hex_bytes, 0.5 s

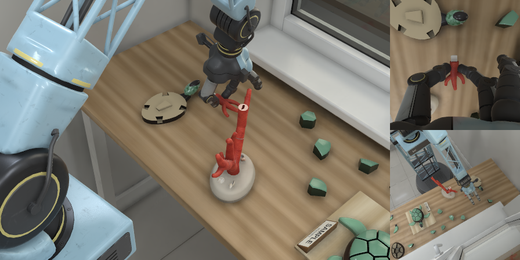R 74 869 997, -6 98 19, 77 -8 63, 13, tips 0 -21 176, 30 101 174, 0 15 178, -30 104 173. Base. Camera 945, 1 71 71, 100 -1 0

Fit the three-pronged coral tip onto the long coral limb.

8E88E74185935BD69DFFE8008937AA8007D680F8007367698007E9813800800800
